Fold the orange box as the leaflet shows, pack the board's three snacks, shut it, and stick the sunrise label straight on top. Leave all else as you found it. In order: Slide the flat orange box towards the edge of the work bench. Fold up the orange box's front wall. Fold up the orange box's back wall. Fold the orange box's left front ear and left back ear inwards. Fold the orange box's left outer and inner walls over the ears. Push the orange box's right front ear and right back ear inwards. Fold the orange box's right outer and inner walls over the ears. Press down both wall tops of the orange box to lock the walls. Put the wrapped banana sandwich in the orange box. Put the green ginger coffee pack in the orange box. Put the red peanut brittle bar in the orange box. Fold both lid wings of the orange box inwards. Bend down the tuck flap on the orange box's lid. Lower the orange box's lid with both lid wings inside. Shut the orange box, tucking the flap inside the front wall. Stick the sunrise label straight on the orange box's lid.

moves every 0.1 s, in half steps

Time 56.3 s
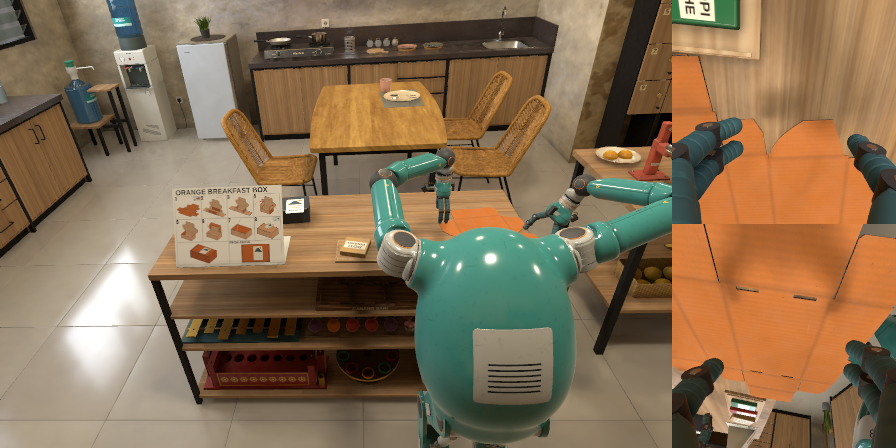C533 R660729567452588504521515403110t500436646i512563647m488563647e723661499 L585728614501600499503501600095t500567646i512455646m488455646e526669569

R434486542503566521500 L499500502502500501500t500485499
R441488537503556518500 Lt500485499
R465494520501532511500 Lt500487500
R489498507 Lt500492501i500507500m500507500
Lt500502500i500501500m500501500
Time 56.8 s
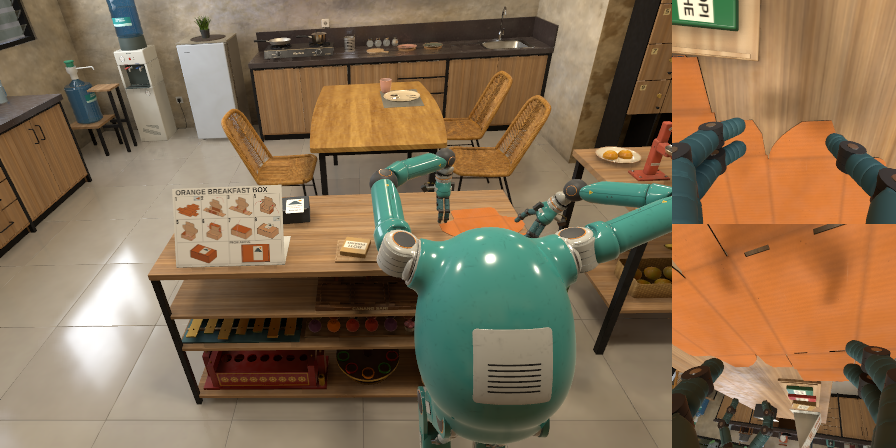C533 R648726574447581525480517404110t500436646i512563647m488563647e723662501 L585728614500600500503500600072t500547646i512458646m488458646e526668569

Lt500498500i500499500m500499500
Lt500497500i500497500m500497500
B497496500
B492491500
B487485500
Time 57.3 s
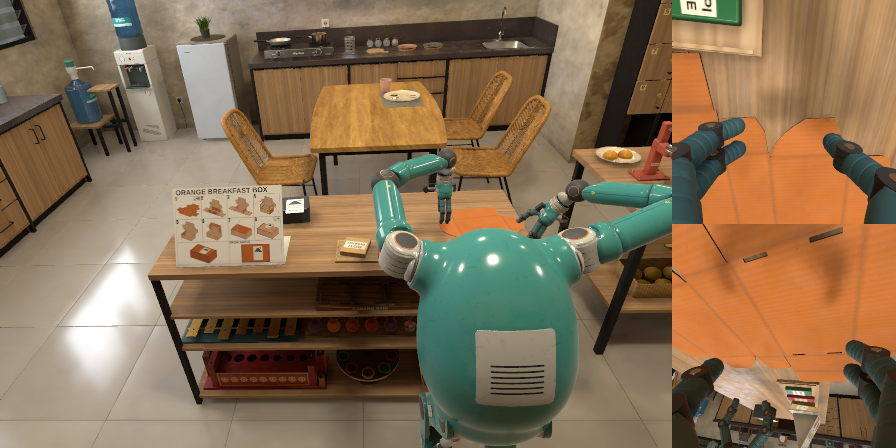C533 R650726572447581525480517403110t500436646i512563647m488563647e725662499 L587728612500600500503500600070t500544646i512457647m488457647e528668568

B483479499
B480475499
B477471500
L501500498 B474468500
B472466500
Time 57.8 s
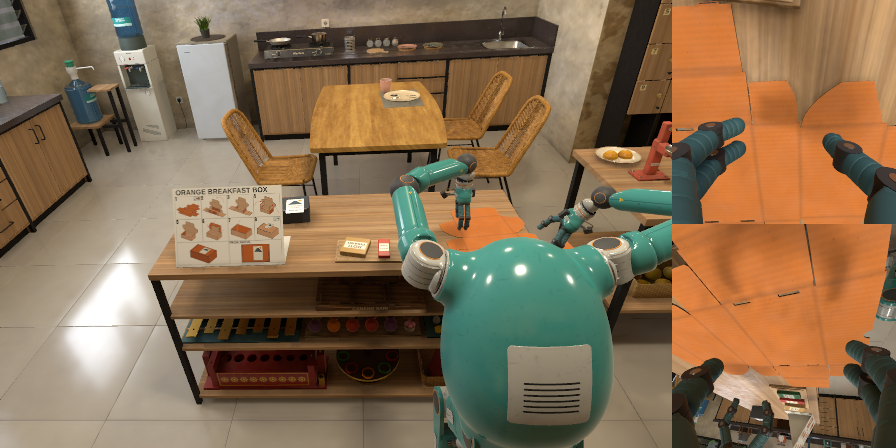C533 R665726559447581525480517404110t500436646i512563647m488563647e739662487 L603728599500600500503500600070t500544646i512457647m488457647e542668556

B472465499
B472465499
B472465499
R500500500 B473467500
B475470500
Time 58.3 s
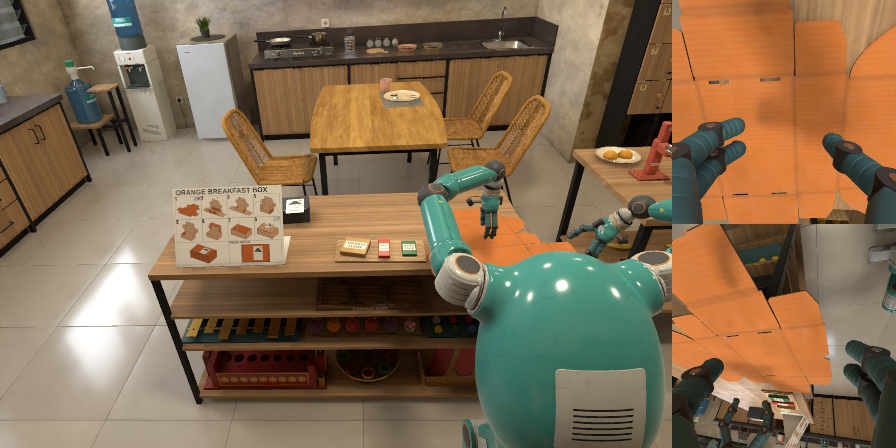C533 R684726543446581526480517404110t500436646i512563647m488563647e757662470 L622728583500600500503500600070t500544646i512457647m488457647e561668540

B478473500
B482477499
B486482499
B490488500
B494494500
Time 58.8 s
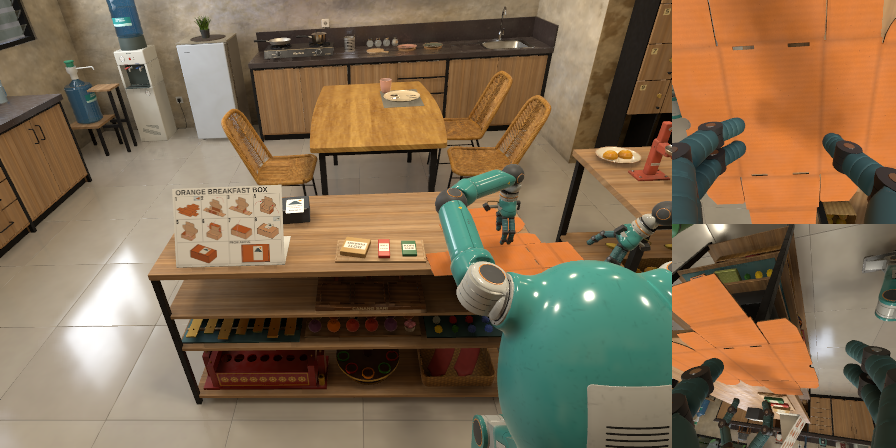C533 R694726534446580526480517404110t500436646i512563647m488563647e769662460 L632728574500600500503500600070t500544646i512457647m488457647e572668530

hold
hold
hold
hold
hold
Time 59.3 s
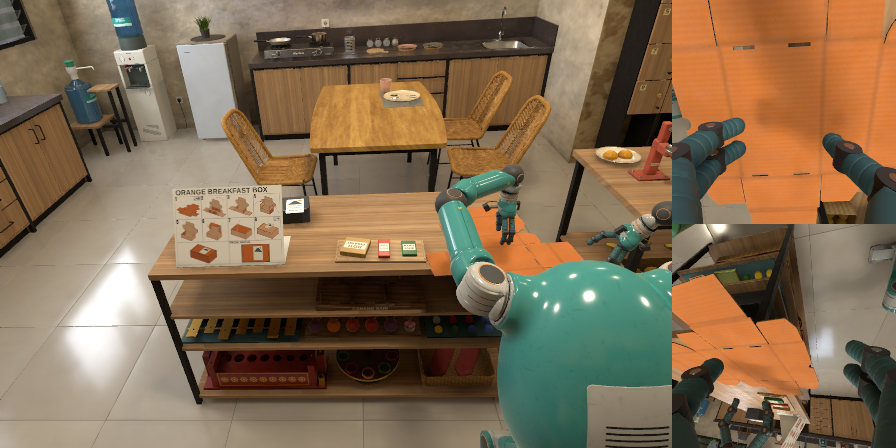C533 R694726534447581526480517404110t500436646i512563647m488563647e769662460 L632728574500600500503500600070t500544646i512457647m488457647e572668530

hold
hold
R498510550488500498500 L454510509495484491500
R497518601478500498500 L408520517491468480500
R492522623474498497500 L386528528488462474500
R493522619475498495500 L391526524488462474500
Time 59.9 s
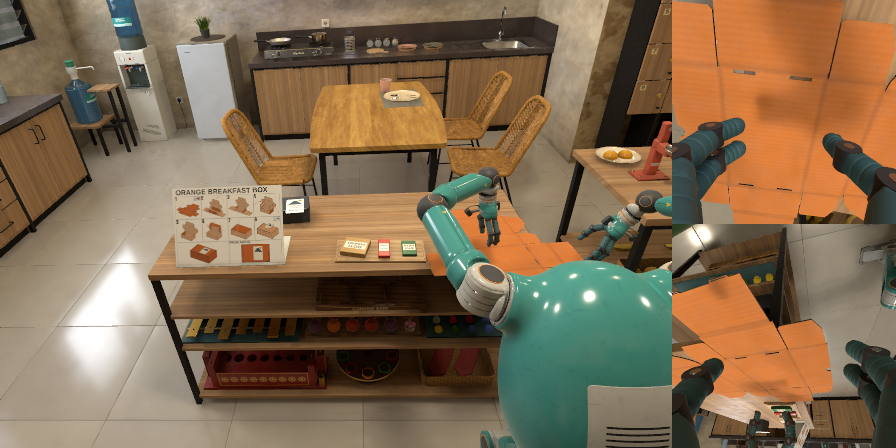C533 R694729548447583517480507402110t500436646i512563647m488563647e764667480 L619731576510599496488505599070t500544646i512457647m488457647e556672528

R496520608477500496500e433528618 L399522518489466478500
R498520602480500496500 L408520514491468480500
R497522594483500496500 L418524515491472482500
R498528581484502497500 L430528515492476485500
R500540557488502498500 L453536510495482488500
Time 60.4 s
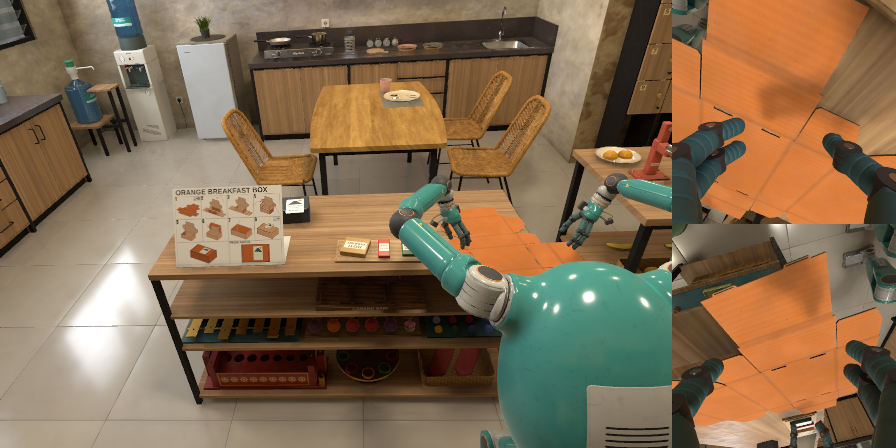C533 R692736577450587496481485403110t500436646i512563647m488563647e743676508 L593739582532594493460520589070t500544646i512457647m488457647e537680521

R501548530 L472538505498490493500
R503550513498502499500 L489540501500496497500
R503552503 L498542499
R502538501501500498500 L500532500
R502516501
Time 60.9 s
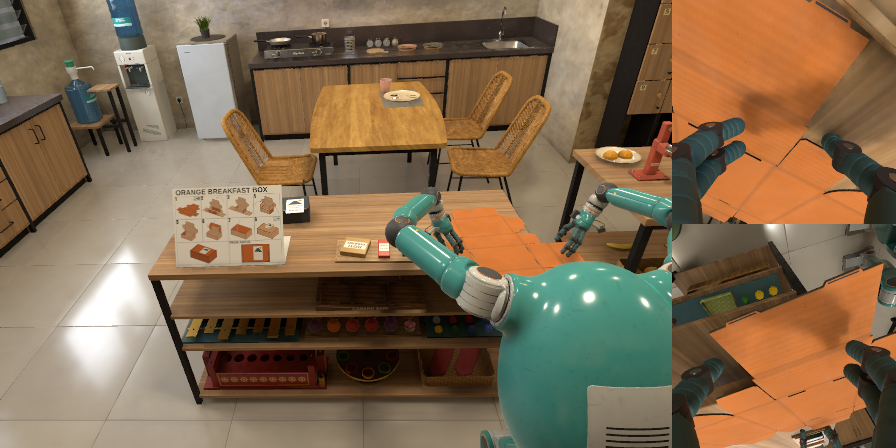C533 R692749581451587494481482403110t500436646i512563647m488563647e737684512 L589748583536593495456522587068t500542646i512457647m488457647e534685520

Lt500502500
hold
L500510497t500503500
R500500500
R500500497 L502510494t500504500
R501502493 L506508487
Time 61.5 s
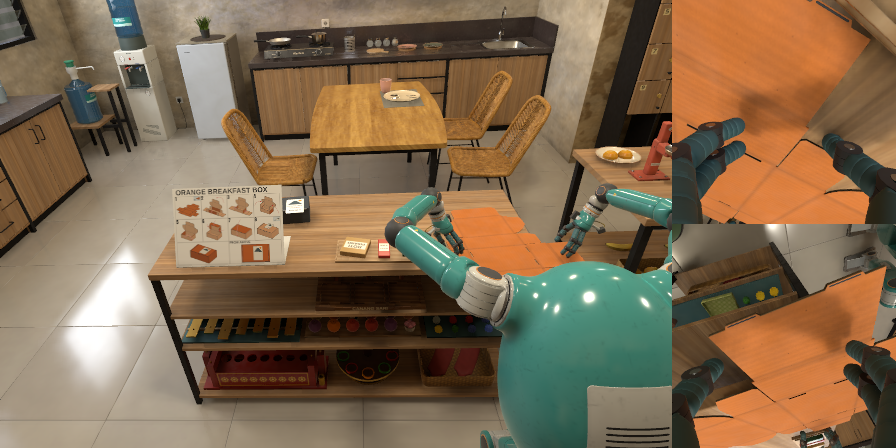C533 R692749581451587494481483403110t500436646i512563647m488563647e738684512 L589748582536593496456521587069t500543645i512457647m488457647e534685520

R502504486 L511508481
R503502481500502500500 L512508479t500501501e497494497
R504502477 L512508479494504501500t500498501
R505502473500504500500 L511508481496506499500t500496501
R506502471500506500500 L511508483496506499500t500495501
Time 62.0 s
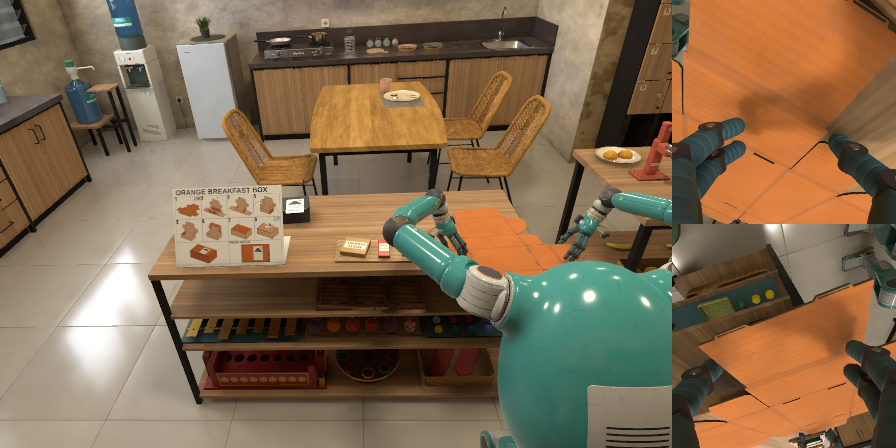C533 R693750575451587495479483404110t500436646i512563647m488563647e743682508 L591748578535593495458521588075t500549645i512457647m488457647e532683519

R506498471500506500500 L510508485496506499500t500494501
R506500471499506502500 L510508485496506499500t500494501
R506500471499506502500 L509508486496508499500t500494500
R507500470500506500500 L509508486496508499500
R507502470498506499500 L511508486496506499500t500495500
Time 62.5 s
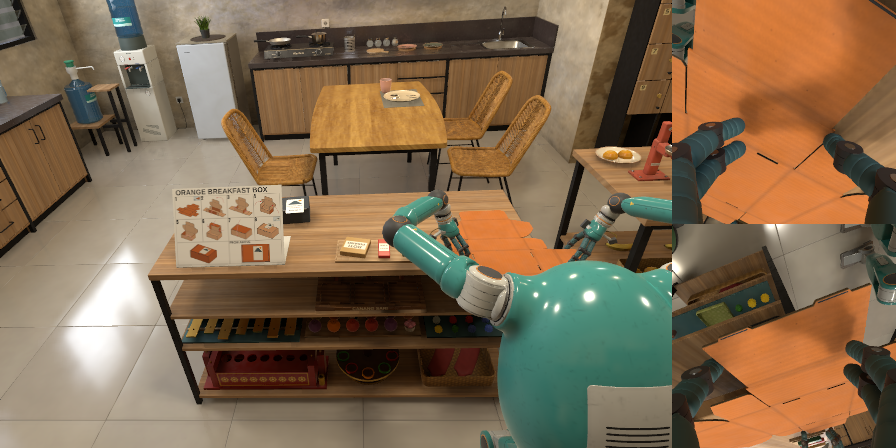C533 R695749566451587499473483405110t500436646i512563647m488563647e751679500 L594748575535593493463521591070t500544645i512457647m488457647e532683519

R506502474498504499500 L510508488496506499500
R503500487500502500500
R501490496 L504498495
R499464502502500501500 L506472499497502500500
R495442496506498502500 L515446504499506504500
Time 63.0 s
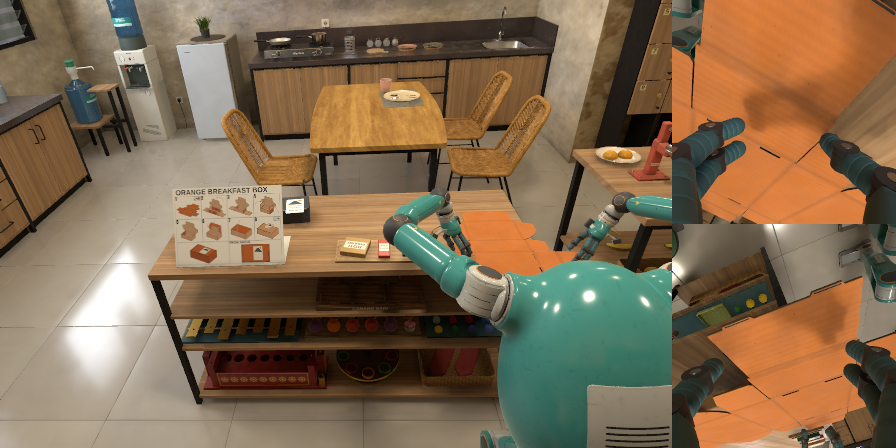C533 R695744564450587500471484406110t500436646i512563647m488563647e754677497 L595744575534593491466521591067t500541646i512457647m488457647e533682519

R487440471514496502500 L541444503504514511500t500502500
R478448448524494502500 L568460499509522518500t500503500
R474456434530494501500 L583468496511528522500
R472458430532492503500 L588470495511528522500
R471456429532492503500 L588472495512528520500
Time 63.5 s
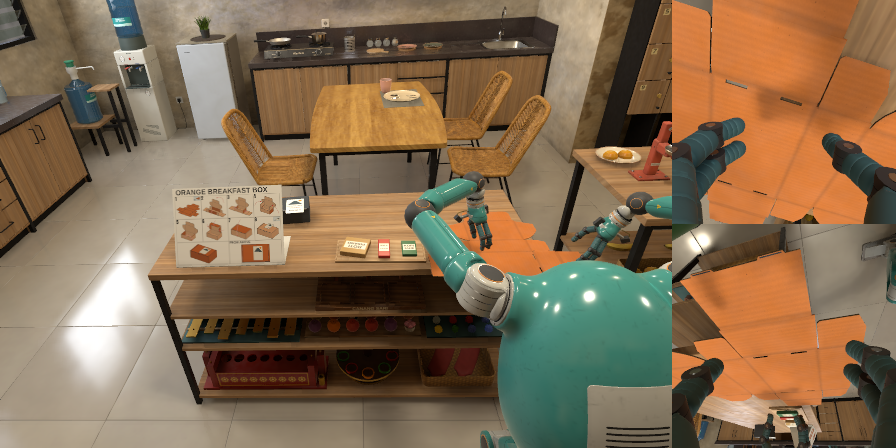C533 R689731549448584519477508403110t500436646i512563647m488563647e763668481 L615733574516598493484509598069t500544646i512457647m488457647e549674526

R474462437529492503500 L589472496513528521500
R484478463 L589472496512528523500
L578476497510524519500
L543488499507514511500
L511496499
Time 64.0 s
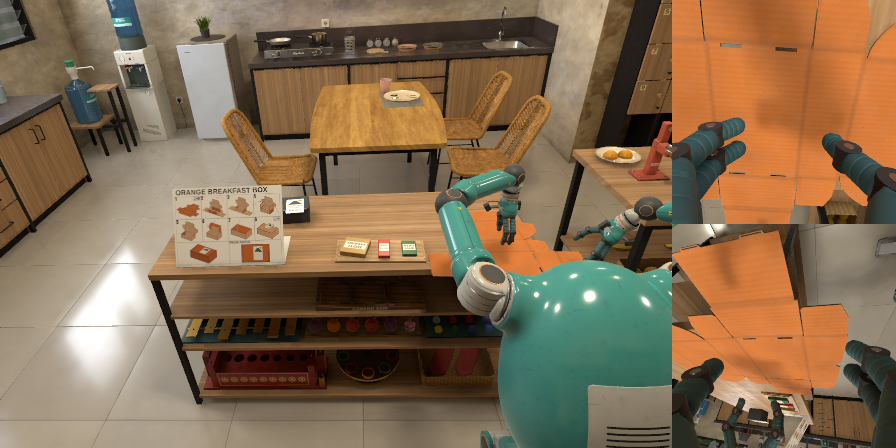C533 R686726542447581526479517404110t500436646i512563647m488563647e766665472 L632728574500600500504500600069t500544646i512457647m488457647e572669530

R498500499500500500500
hold
R493510496503500503500 L510510503
R467534486511496506500 L538536513
R444554474516494508500e498514514 L560558521500502500500
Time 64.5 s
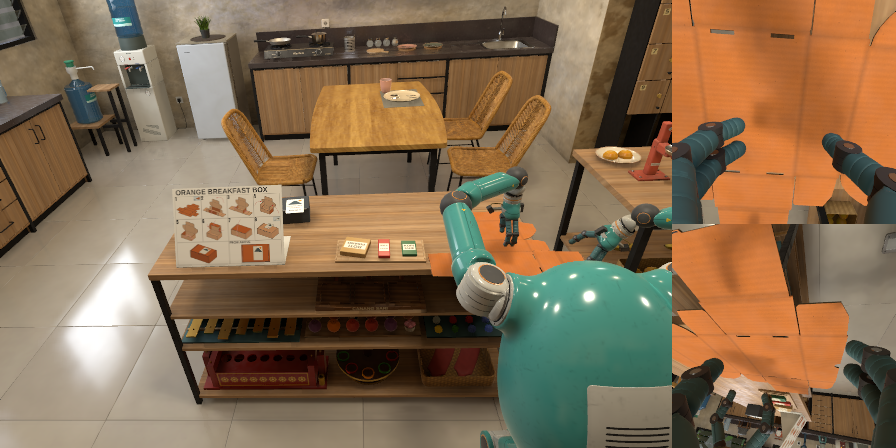C533 R681731540444578529481522404110t500436646i512563647m488563647e767666472 L637733575500600500504500600069t500544646i512457647m488457647e576671530

R436562468518494510500e492516525 L566564524
R436560468517494511500e493532530 L559560520
R435558469517494511500e496560533 L539554512500500500500
R435556478515496510500e494584532 L525544508e539524491
R442554498509498505500 L513546503
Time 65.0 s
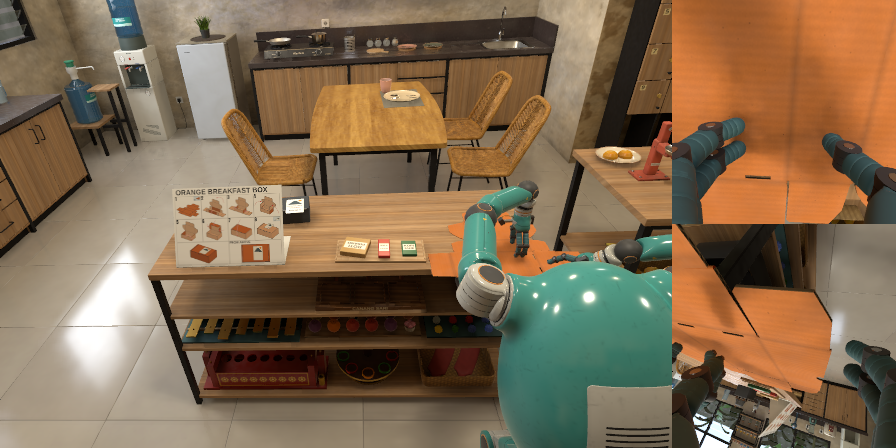C533 R663747532435567536483533407110t500436646i512563647m488563647e765679480 L649747579500600500504500600069t500544646i512457647m488457647e595681528

R455544523 L507536504
R475532536 L501528498
R494510542 L501518498
R504482532497504500500
R506462521494508501500m500499500 Lt500501500i500500501
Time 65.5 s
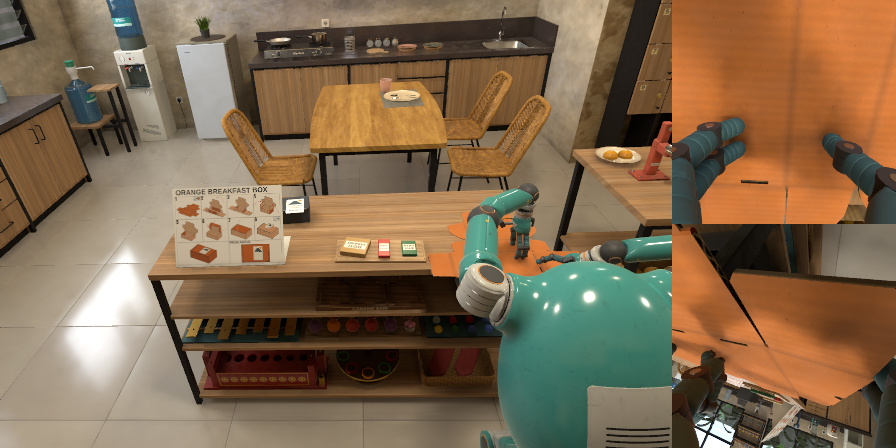C533 R658749540436567537481532407113t500436646i512565646m488567646e761687488 L650749580500600500504500600070t500544646i512457646m488457646e597683527

R508452522493510499500 Lm500500501
R507452526490510500500m500494501e495460506
R507456532490512500500i500496501m500492502
R509460536490512500500m500491502
R508466540489512501500m500491503 Li500499501m500499501
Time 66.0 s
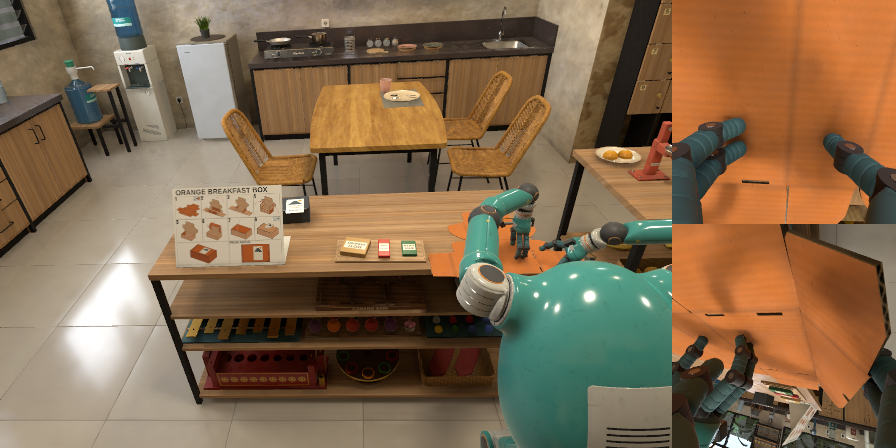C533 R660739546439571536472524407112t500436646i512563647m488567645e760679490 L650749579500600500504500600070t500545645i512458646m488458646e598683527

R509472546489512501500i500497500m500490502 Li500498501m500498501
R508482550490512500500i500499500m500490502 L500518500
R506488552493510499500i500501500m500489503
R506496552494506498500m500489503 Lt500499500
R505504554i500501500m500489502e478500526 Lm500498501
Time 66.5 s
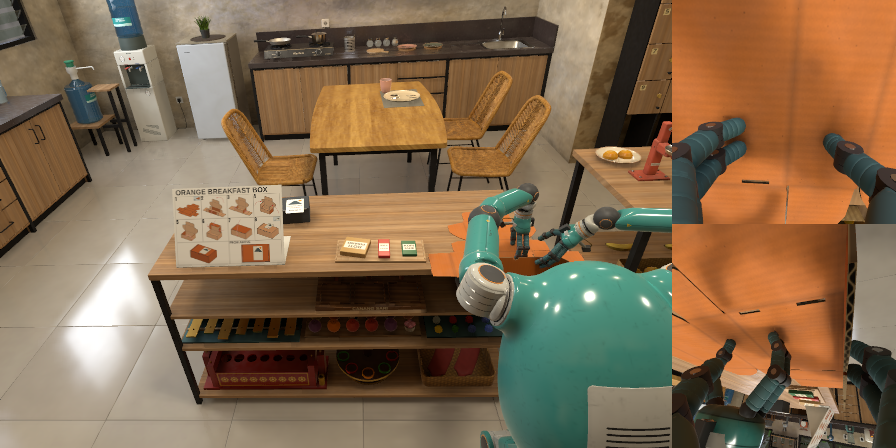C533 R661736558443574535466517407111t500436646i512564647m488563647e756678495 L650749579500600500504500600069t500544645i512458646m488458646e598683527

R503514552500502497500 Lm500497501
R504522548500502497500 Li500497501
R505528541500502497500i500497500
R505530535i500495501m500496501
R504524524i500492502m500498501
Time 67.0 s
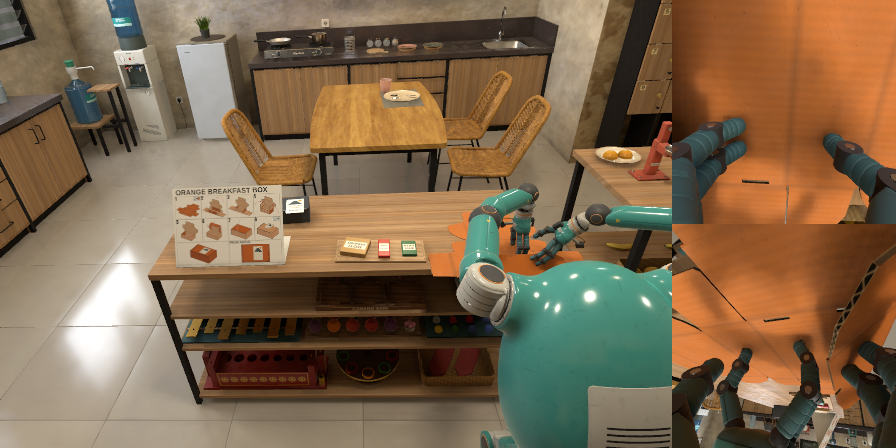C533 R662740568443575533466516407114t500436646i512573643m488561646e751681500 L650749579500600500504500600069t500544645i512458646m488458646e598683527

R504516511i500487504
R502498488i500484505m500495502 Lm500496501
R501482464506502499500i500483505m500496501 Li500496501
R501480446507502501500i500485504 Lm500496501
R500486435509498502500i500489503m500503500 Li500496501m500496501
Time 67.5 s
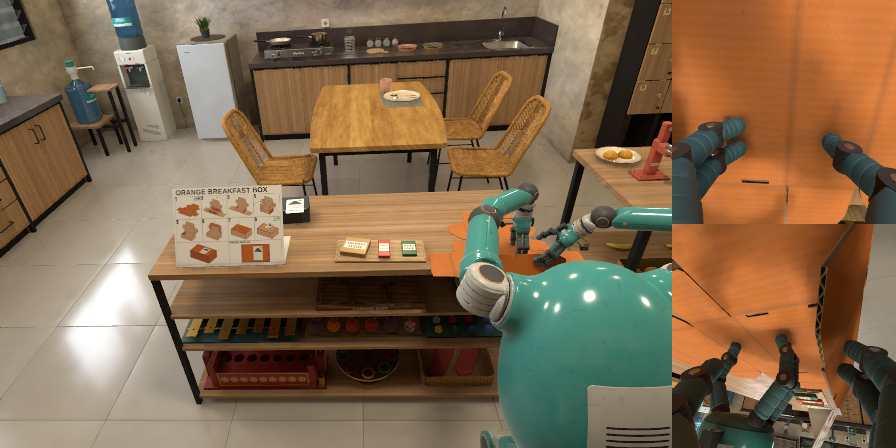C533 R661737560443575535466516408106t500436646i512561647m488557648e755678496 L650749580500600499504501600069t500543645i512458647m488458647e598683527

R500500435509494502500m500505499
R507512441509492502500i500496501m500505499 Lt500501501
R538522467504490501500i500502500
R572532492499490502500i500507498e528486453 Lm500496501
R590534507495492503500i500508498 Li500496501
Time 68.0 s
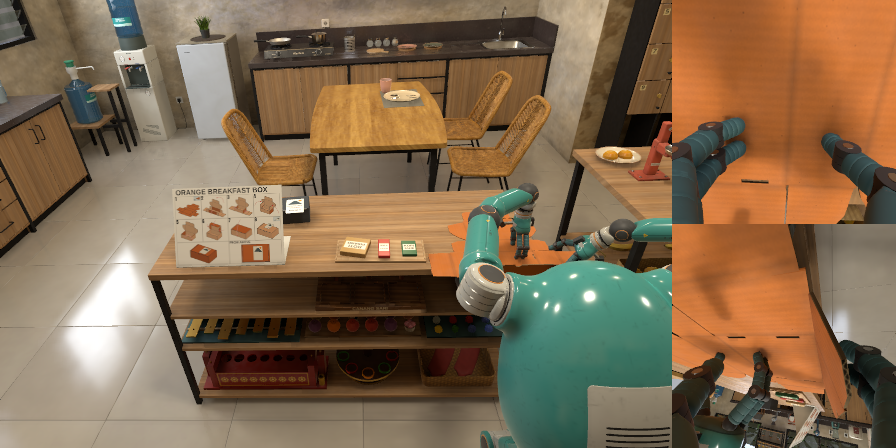C533 R669741548439572534472520406106t500436646i512556649m488562647e762676485 L650749580500600500504500600069t500543646i512457647m488457647e598683527

R585528516495492503500 Lt500502500m500495501
R554512526i500504499
R521494538t500497500i500505500m500504500 Li500496501
R502490541t500496500i500505500 Lt500503500
R496490539m500503500
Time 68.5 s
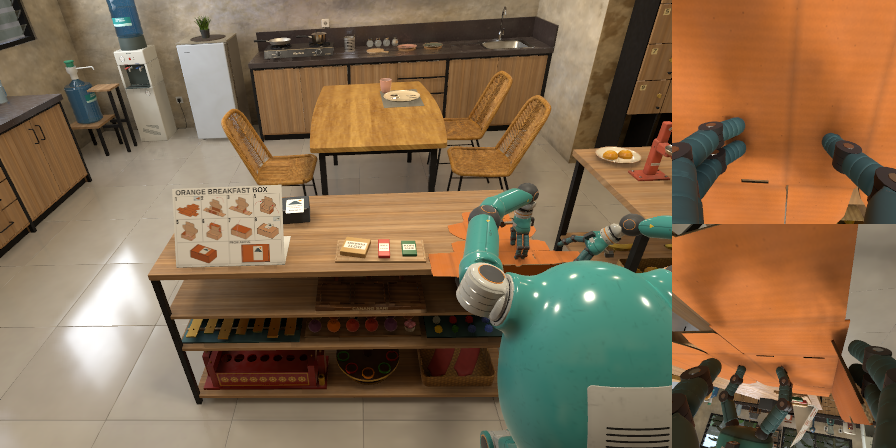C533 R682743556437572530475518405116t500434646i512565647m488567646e764678483 L650749580500600499504501600069t500543646i512457647m488457647e598683527

R495492537t500495500i500505500m500504500 Lm500495500
R492492538t500497500i500503500
R489494538t500494500i500506500m500506501
R488494537t500497500i500503500m500502501
R483496536t500493498i500507498m500505499 Li500495501
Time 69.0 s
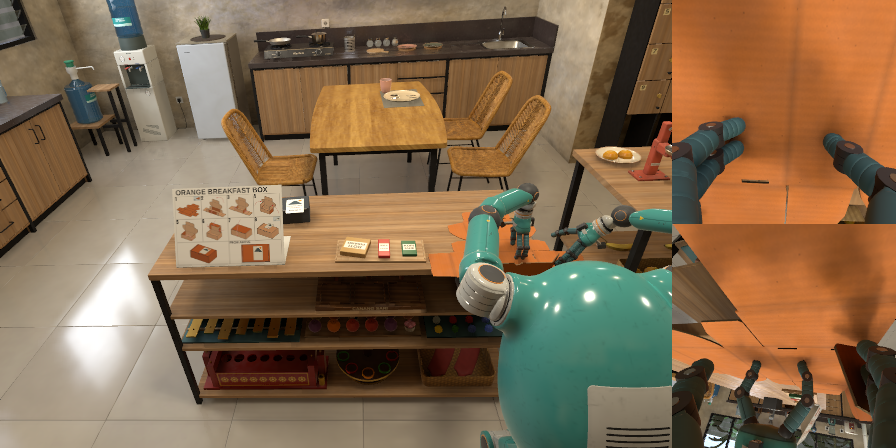C533 R679741565437572530475518405126t500426646i512573647m488578645e760680489 L650749580500600499504501600071t500544646i512458647m488455647e598683527

R476498535t500496498i500504498m500501499
R473500532t500492496i500507496m500505497 Lm500498500
R470500530t500497499i500503499m500499500
R465500526t500494496i500506496m500503497 Lm500499500
R462502521
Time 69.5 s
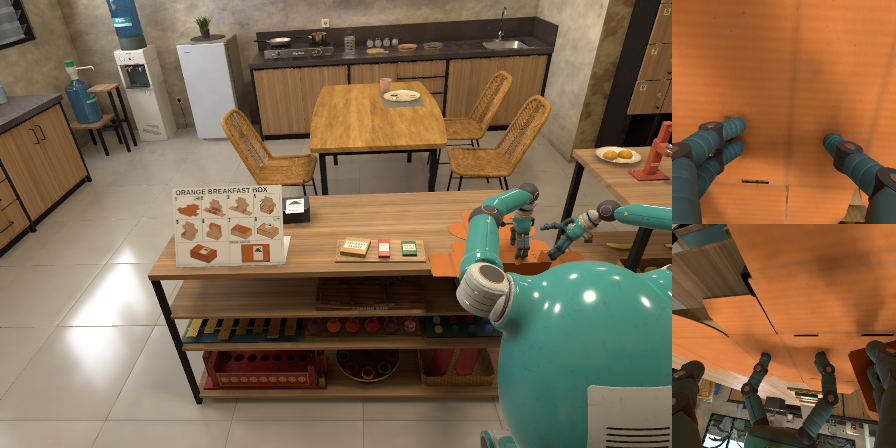C533 R672740573437572530475518405126t500419643i512579644m488583642e754683498 L650749580500600499504501600071t500544646i512458647m488455647e598683527

R475502511 Li500494500
Rt500498499m500501498 Lm500500501
R500502503m500500499 Lt500501499m500501500
hold
Rm500499500
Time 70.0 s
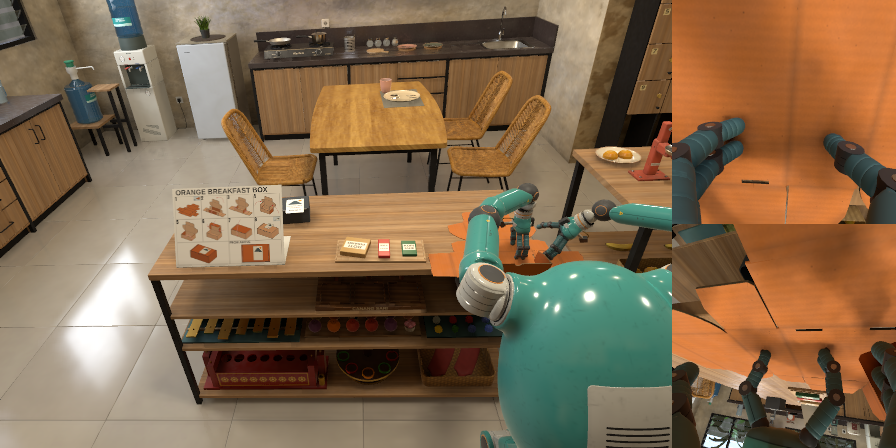C533 R668740575437572530475518405126t500416640i512582641m488585639e752683500 L650750580500600499504501600072t500545645i512457646m488455646e598683527

R506502499499500502500t500494496i500507496m500505496 L500512497i500494501m500502501
R519498495t500487490i500514491m500514490 L500492497503498500500t500500501
R535494492498498499500m500517489 L499474494501492498500t500503501i500490501m500498501
R540492489m500515490 L496470486504478495500i500496500
R540496489500498500500m500506496 L492482478504466495500t500505500i500498499m500494499
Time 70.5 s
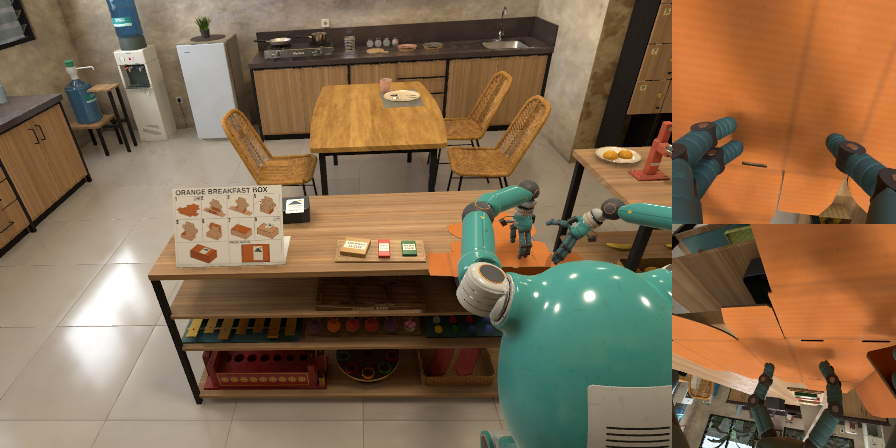C533 R676739573437572529476517404126t500404631i512596633m488598631e755682496 L649745577502600501493499600078t500547646i512450647m488454647e593680528

R535500492497492500500m500500499 L489494473504458493500
R529504496494486501500m500498501 L491498470502454491500t500506500i500497500m500494500
R527506496492484501500 L491500470501454493500i500497500m500495500
R527506496492482501500 L491500470501454493500
R525506498493480499500 L491500470502454491500t500505500i500495500m500495500
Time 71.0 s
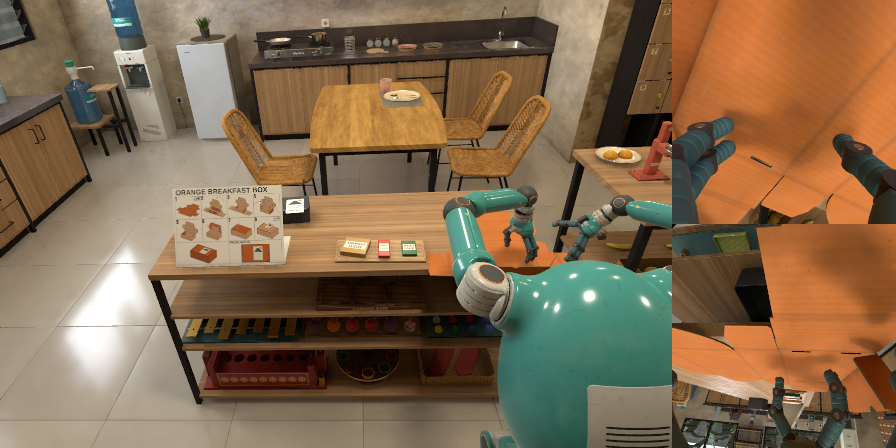C533 R683740571434573517488512401126t500403630i512596633m488596633e756685495 L647744570507600505456499590089t500553646i512448647m488448647e579676530

R523508498493480499500e486506517 L492502472502456491500t500504500i500496500
R521508499492480501500e482508522 L494512476502464494500t500505500i500495500m500495500
R521510499492478501500e478512526 L496522483500476497500
R521512499492478501500 L498534493498488499500
R521508499492480501500 L498536499503496500500
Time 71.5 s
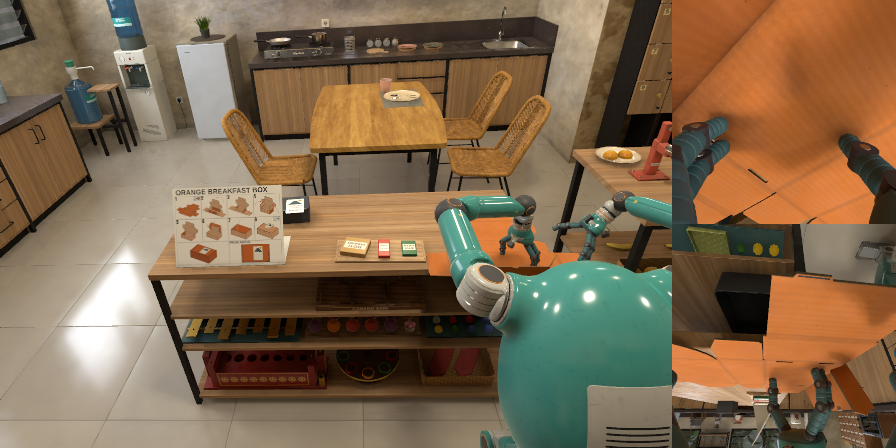C533 R690742571432574496510504401126t500403630i512596633m488596633e751688501 L646749565510599509433500574100t500559646i512442646m488442647e573677530

R521508499492480501500 L500522497516500500500
R523510501493478499500 L499518494527500499500
R523512504491478498500 L499516494531500500500
R522510502490480500500 L498516496533500501500
R522510502492480501500 L498516496534500502500
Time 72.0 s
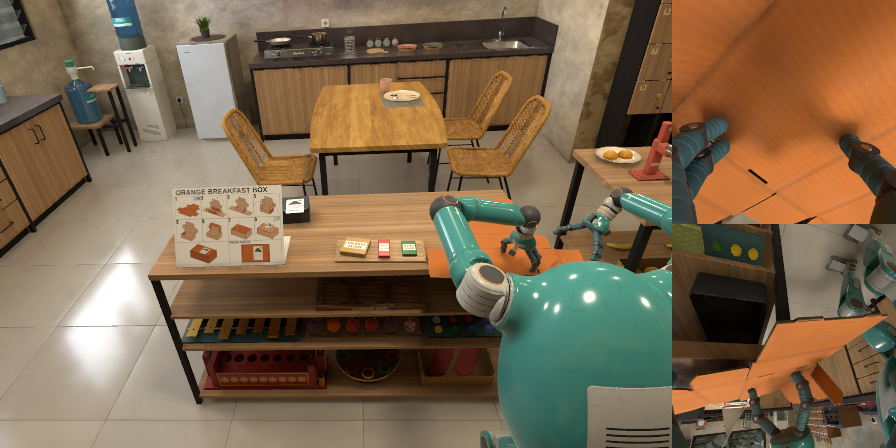C533 R696744570435572477529496405126t500403630i512596633m488596633e742691509 L646748563513593533433483572100t500559645i512442646m488442647e569674530

R522510502493480499500 L498516499536498501500
R512506502496488499500 L497518500536498501500i500500502
L497518503530500501500e507504501
L499518507519498503500e514504502
L500520510509498502500i500500502
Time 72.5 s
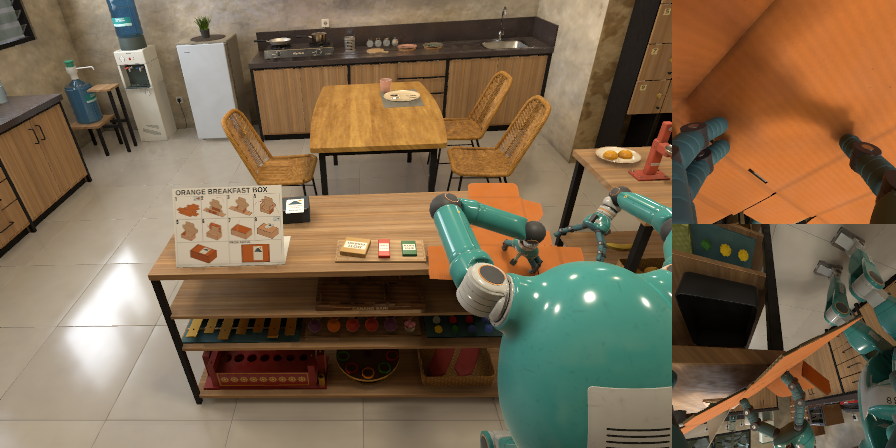C533 R698745569437572470536493407126t500403630i512596633m488596633e736692513 L646747562514584553432469567101t500560645i512442646m488442647e568672530

hold
Lt500499500
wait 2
R502504507
hold
R501504506
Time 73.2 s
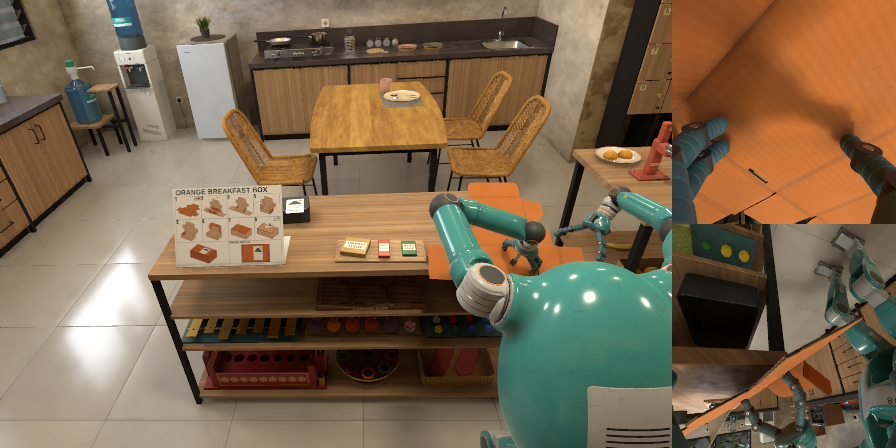C533 R698745570437572470536493407126t500403630i512596633m488596633e735692513 L646747562514584553432469567100t500560645i512442647m488442647e568672530

Lt500498501
Li500499502
hold
R488504505
R461504506 Li500499501
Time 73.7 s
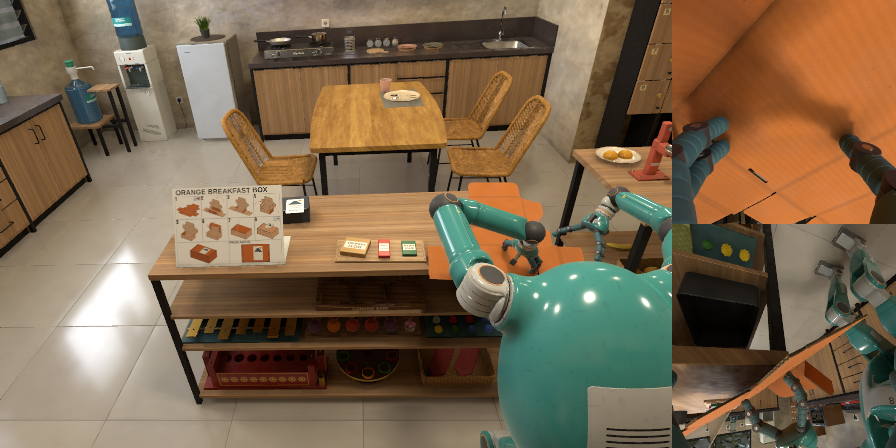C533 R697746570437572470536493407126t500403630i512596633m488596633e735692513 L646747562514584553433469567100t500559645i512442647m488442647e568672530

R440502507
R432502506
R437502507
R445504507 Li500499500
R451504506
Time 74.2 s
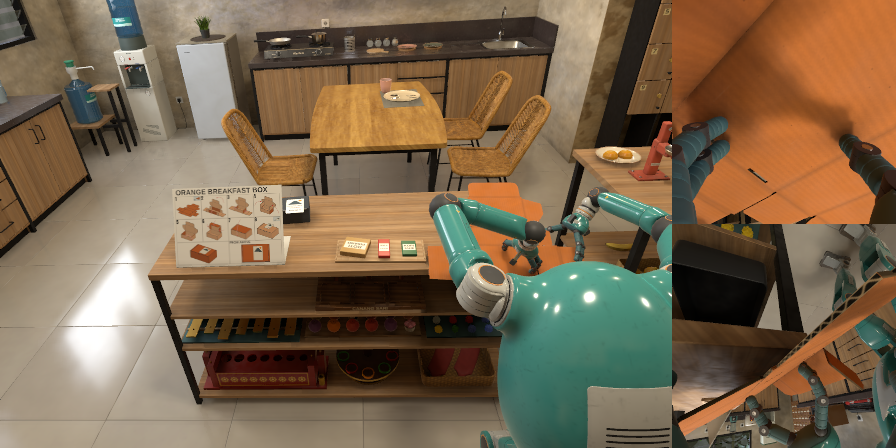C533 R679746571437572470536493407126t500403630i512596633m488596633e731693515 L646747562514584553432469567100t500559646i512442647m488442647e568672530

R454502506499500502500
R452502504
R448506501
R454508499t500503503 L500520513497498503500i500500501
R473508495497492500500t500505504 L499520517486498504500
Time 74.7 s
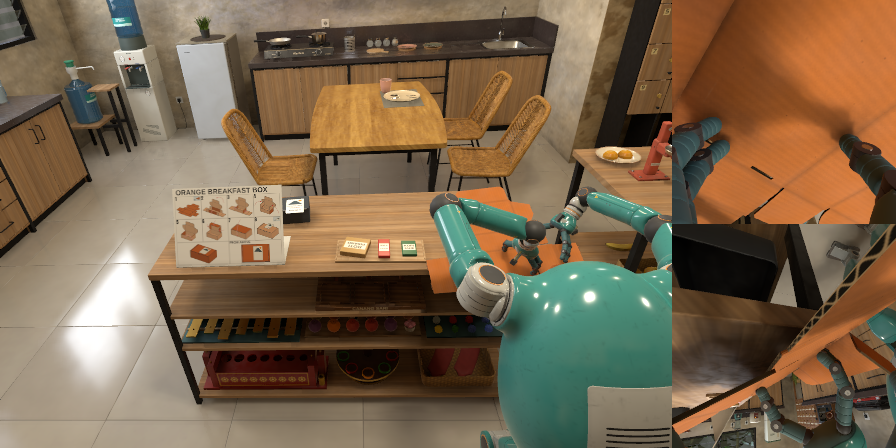C533 R669745573436571472534494406126t500399627i512596633m488596633e727693517 L646748561513586550432471568103t500559646i512437645m488442647e568672530

R489508494497490500500 L499520520479500503500i500505502
R495506493497490503500t500506505 L499522520475500502500i500507502
R497506495497490503500t500506505 L500522518472500503500i500508503
R498506496497490500500t500506505 L502522517472500503500i500506502
R500504497499492502500t500506505 L501524514473500504500t500496500i500508502m500503500
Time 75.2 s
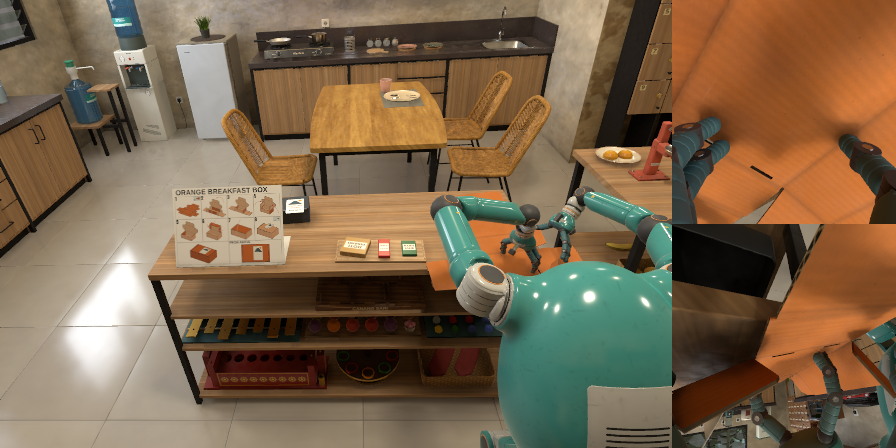C533 R669745572436570467540493408126t500403630i512596633m488596633e723694519 L646749563512596525433489573103t500559646i512436646m488442647e569674530

R501502498497492503500 L500524513477500502500t500491501i500511502m500507501
R504502498499492504500 L501526511477500502500t500486501i500515502m500511501
R502498494503494505500 L501528508476500501500m500508501
R503496487506494508500 L501528506482502500500t500490501i500513502m500503500
R502492476510494513500t500502501 L500526503490502500500t500496501i500510502m500498500
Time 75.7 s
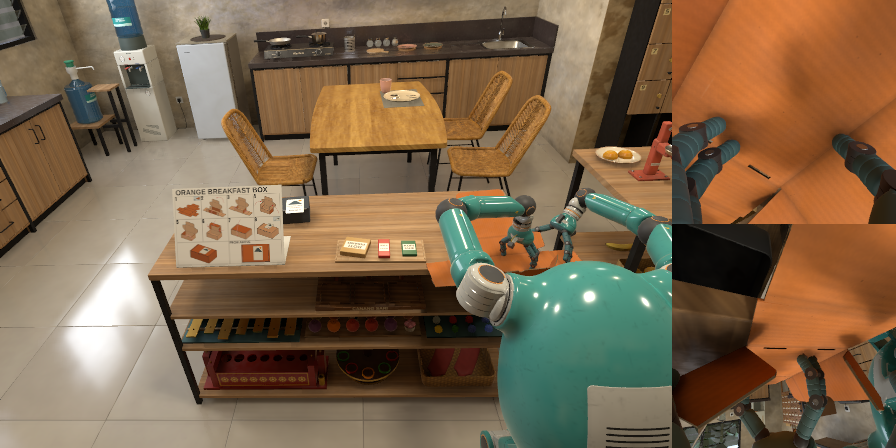C533 R670745570435567466543496410126t500404631i512596633m488596633e724695519 L646749565510599508432501573089t500552645i512441646m488451648e573677531

R498494465513498519500t500502501 Lt500500501i500506501m500495499
R495498459513504519500 Lt500502501i500504501m500495500
R490502458512508517500 Lt500503501m500495500
R486506460510512519500e566508448 L497526503496504499500t500504501i500502501m500496500
R488508467509510518500 Lt500504500i500501500
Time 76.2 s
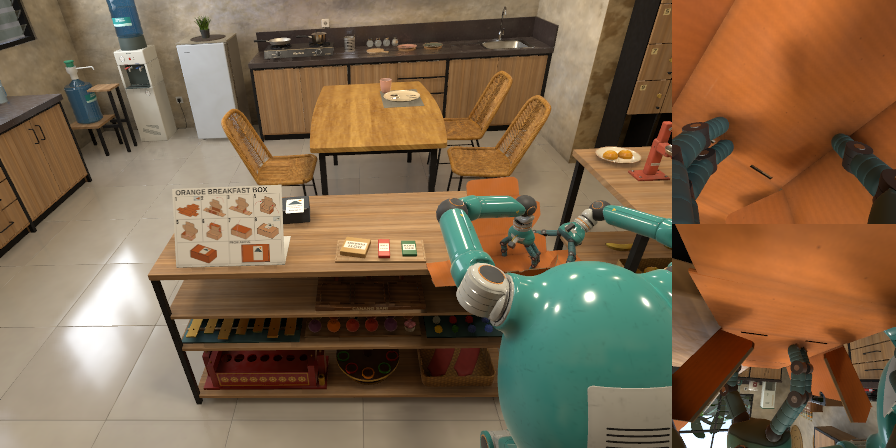C533 R668744561421559480533512406126t500400628i512596633m488596633e743697506 L646749564509599508431501573091t500552646i512443646m488445648e574677530

R494506479t500507505 Lt500505500m500498499
hold
Rt500508506 Lt500505500i500500501
Rt500508506 Lm500499500
R502504504498492496500t500508506 L499526504
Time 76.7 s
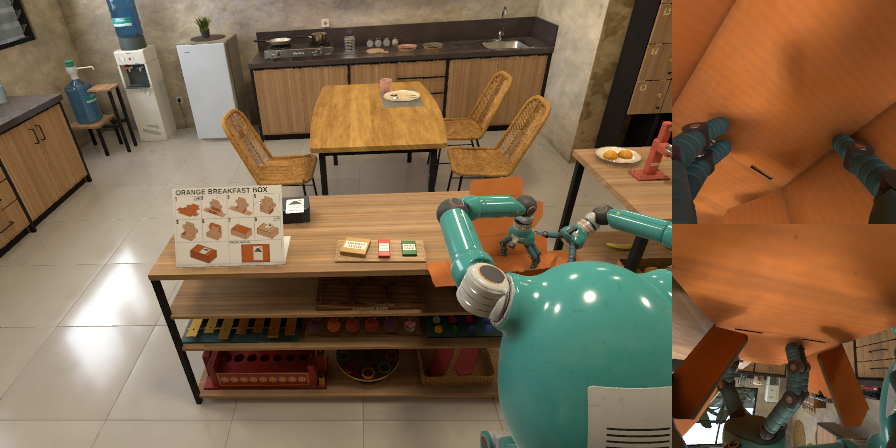C533 R668744560420557482531514406126t500402629i512596633m488596633e746698503 L646749564509599507431501573092t500553645i512443646m488443647e574677530

R513504519495486491500t500508506 L503526505t500506500i500499500
R523504529492480488500t500508506 L506526508
R527504533490480487500 L511526509497506497500
R524506530490486487500 L511526509497508497500
R517508527493492486500t500504502 L511526509497508497500
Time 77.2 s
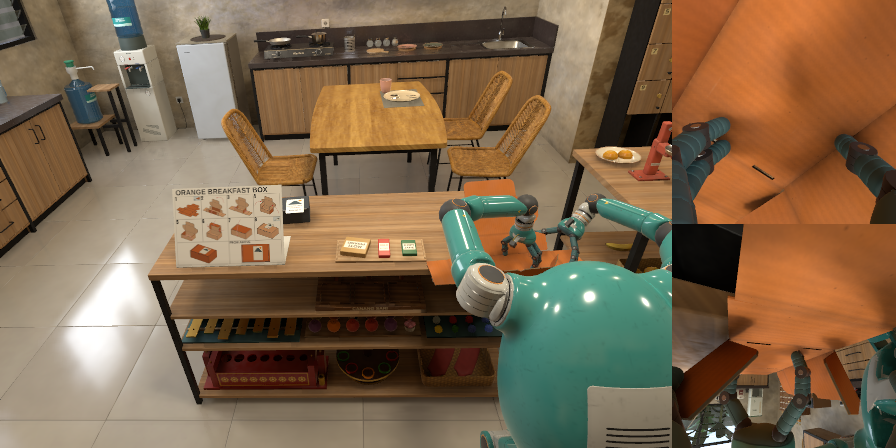C533 R673745567430563468543502410126t500407633i512596633m488596633e734696513 L647749565509599507433501574094t500555645i512444646m488443647e576678530

R513510521493498486500t500502501 L511526509497510497500i500498501
R510510519495502488500t500501500 L511526509498512496500
R508512515496504489500t500499499 L509526508498512496500
R504514511496506492500t500497499 L508526506498512499500
R502514507497510495500t500497498 L508526506498512499500
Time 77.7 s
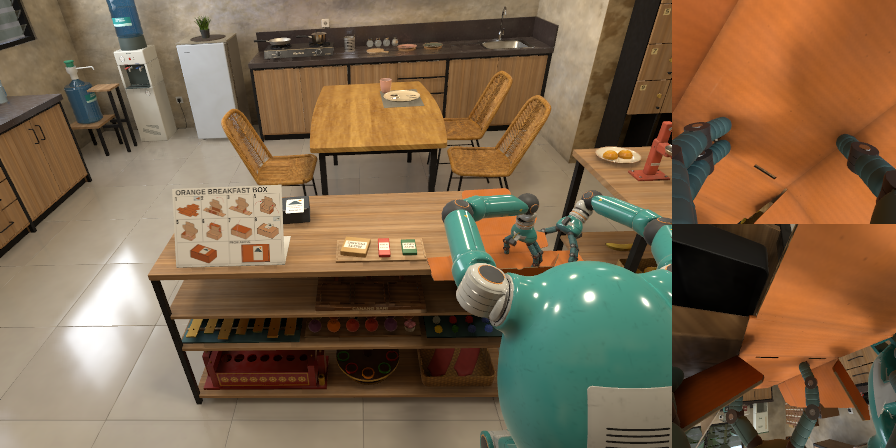C533 R675747570435568468540495408126t500406632i512596633m488596633e727695517 L649749566510599506438501579096t500557645i512445646m488443647e578678530

R502514504498512496500t500497498 L505526507498514499500
R500512503498510496500t500498498 L503526505498512499500
R500506503498504499500t500498498 L503526503
Rt500498499
hold
